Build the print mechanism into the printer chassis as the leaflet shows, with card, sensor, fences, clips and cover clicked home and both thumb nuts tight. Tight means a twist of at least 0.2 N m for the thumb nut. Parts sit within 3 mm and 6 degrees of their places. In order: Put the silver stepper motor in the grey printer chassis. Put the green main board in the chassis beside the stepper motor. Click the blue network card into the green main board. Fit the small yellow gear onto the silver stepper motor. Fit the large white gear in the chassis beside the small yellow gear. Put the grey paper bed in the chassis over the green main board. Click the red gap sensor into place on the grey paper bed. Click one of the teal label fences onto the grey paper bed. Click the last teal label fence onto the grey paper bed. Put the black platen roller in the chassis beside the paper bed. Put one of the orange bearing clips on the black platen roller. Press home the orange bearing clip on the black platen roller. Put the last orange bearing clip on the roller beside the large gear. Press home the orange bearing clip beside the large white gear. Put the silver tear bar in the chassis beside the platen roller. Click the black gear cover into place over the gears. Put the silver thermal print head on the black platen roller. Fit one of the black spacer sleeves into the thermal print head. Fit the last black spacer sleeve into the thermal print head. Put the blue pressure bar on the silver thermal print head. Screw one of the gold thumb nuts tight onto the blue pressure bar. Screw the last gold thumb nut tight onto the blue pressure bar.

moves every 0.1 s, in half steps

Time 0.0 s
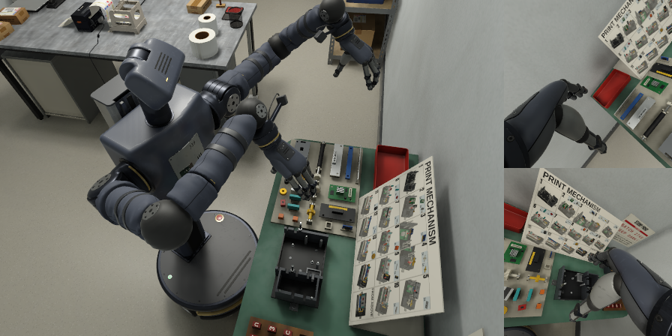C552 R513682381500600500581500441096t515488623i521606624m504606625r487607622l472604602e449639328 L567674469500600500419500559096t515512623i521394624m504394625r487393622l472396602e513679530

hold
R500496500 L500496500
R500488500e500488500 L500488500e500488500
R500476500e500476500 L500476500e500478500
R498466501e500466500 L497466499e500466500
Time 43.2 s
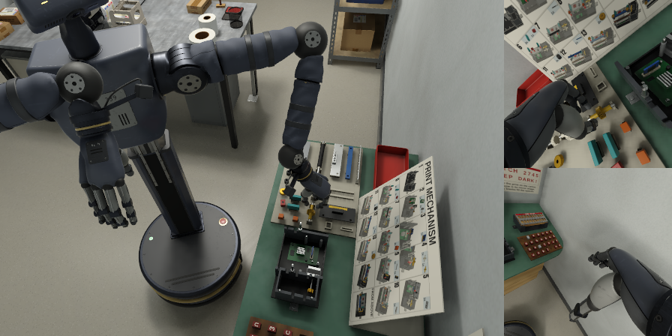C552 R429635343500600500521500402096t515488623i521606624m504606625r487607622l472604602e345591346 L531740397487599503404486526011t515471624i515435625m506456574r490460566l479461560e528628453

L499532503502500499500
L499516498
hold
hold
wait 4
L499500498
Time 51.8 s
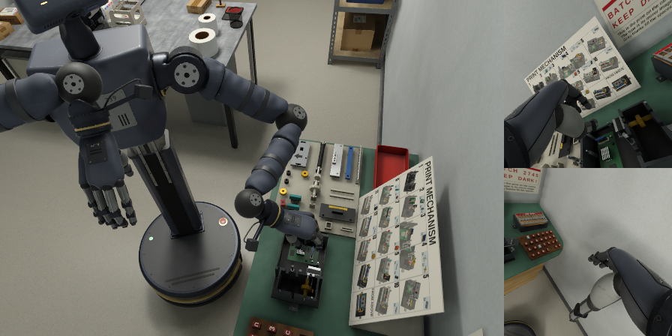C552 R429635343500600500521500402096t515488623i521606624m504606625r487607622l472604602e345591346 L523716352528595490406530519011t515471624i515435626m507456574r490460566l478461559e517677436

L523510599506502519500
L522516598507502521500
L523522595507502521500
L522526593506502519500
L519532592506502519500
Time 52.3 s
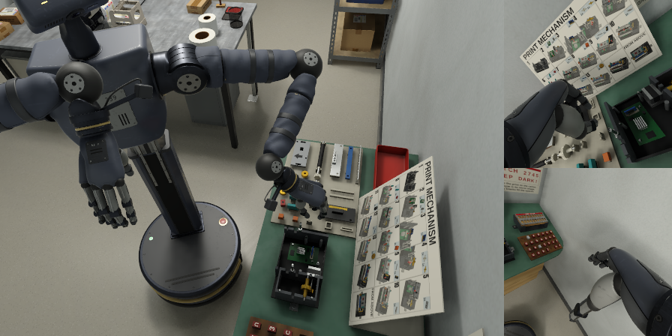C552 R429635344500600500521500402096t515488623i521606624m504606625r487607622l472604602e345591346 L529722379510599495403511523011t515471624i515435626m507456574r490460566l479461559e528643454

L519534590506502519500e502344471
L520538589506502519500
L522540589506502519500
L521544585507502516500
L518546575507502515500
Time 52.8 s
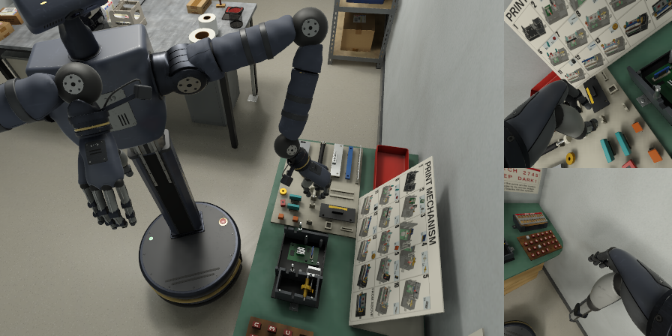C552 R428635343500600500521500402096t515488623i521606624m504606625r487607622l472604602e345591346 L533733403493600501403493525011t515471624i515435626m507456574r490460566l479461559e527615449

L514548560505502511500
L510546542503502507500
L504538523502502505500
L501530508
L501518502
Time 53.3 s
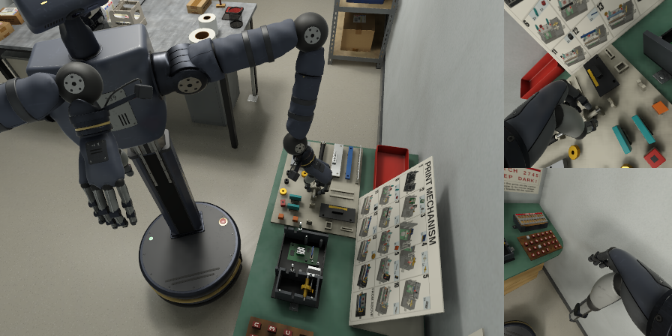C552 R429635343500600500521500402096t515488623i521606624m504606625r487607622l472604602e345591346 L535743413486599504405486526011t515471624i515435626m507456574r490460566l479461559e528621451

hold
hold
hold
hold
Le499506507
Le498506516
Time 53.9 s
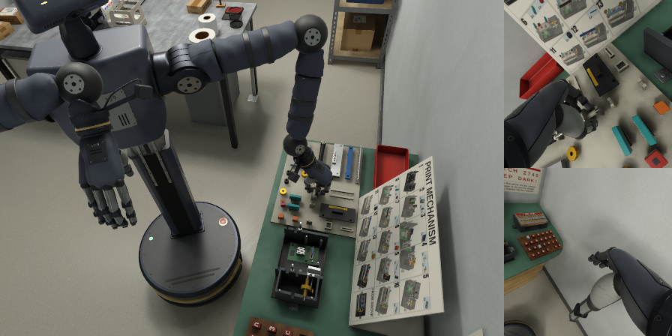C552 R429635343500600500521500402096t515488623i521606624m504606625r487607622l472604602e345591346 L535745413486599504404486526011t515471624i515435626m507456574r490460566l479461559e528622452

hold
Le498508516
hold
Le498508516
Lt500496500i500506500
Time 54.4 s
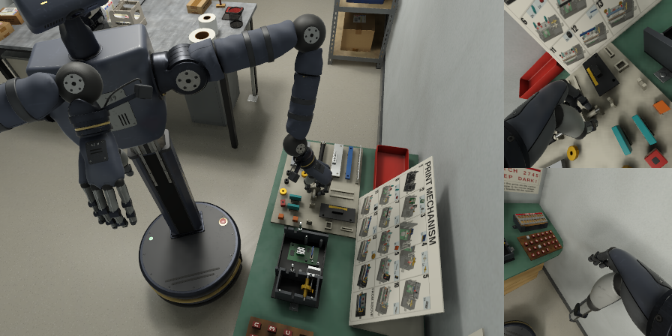C552 R429635343500600500521500402096t515488623i521606624m504606625r487607622l472604602e345591346 L535745413486599504404486526011t515471624i515435626m507456574r490460566l479461559e527624456

hold
L498500501501498497500t500496500i501506500
L499500498501500497500t500496500i501506500
Li501506500
Lt499497500i500506499
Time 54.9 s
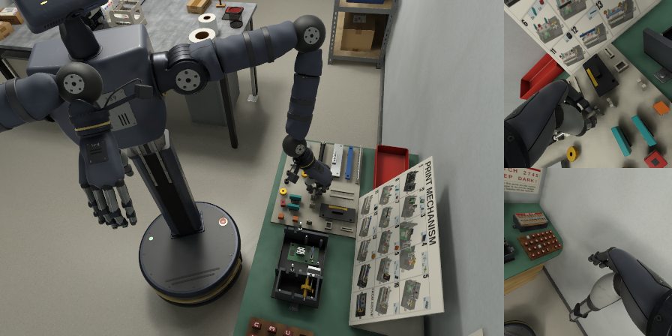C552 R429635343500600500521500402096t515488623i521606624m504606625r487607622l472604602e345591346 L535745413487599504404487526001t515466624i516443626m506456574r490460566l479461559e527624456

Lt499500500i500503499
Lt500493498i501509497m500501499r500499499
Lt502487495i503515494m500500497r500500497l500500498
Lt502483494i503518492l501500497
L498498501m500500497r500500497
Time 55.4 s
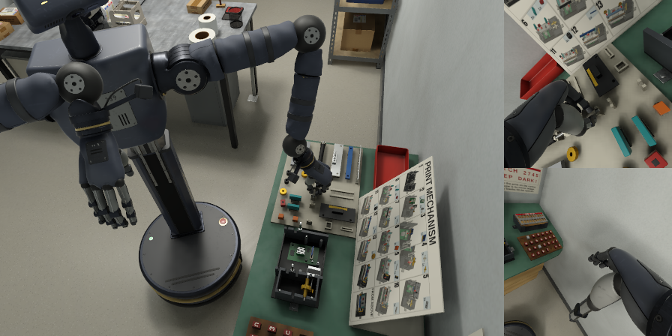C552 R429635343500600500521500402096t515488623i521606624m504606625r487607622l472604602e345591346 L535745413487599504404487526000t515464624i516445626m507456572r490460564l479461558e527624456

L498494501i503518493m500500497r500500497l501499497
L498490501m500500497r500500497
L498484501m500500497r500500497l500500498
L497478499m500500497r500500497l500500498
L497466493
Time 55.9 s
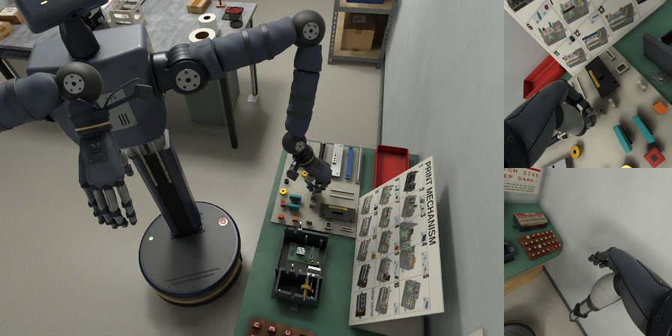C552 R429635343500600500521500402096t515488623i521606624m504606625r487607622l472604602e345591346 L535741413487599504404487526000t515465624i516446626m507456567r491460559l479461554e527621456

L494454483m500500497r500499498l500499498e493468508
L492444467e492472510
L484440450499500498500m500500497r499499498e494478505
L479438433498500496500
L476440423m500499498r499499499l500499499
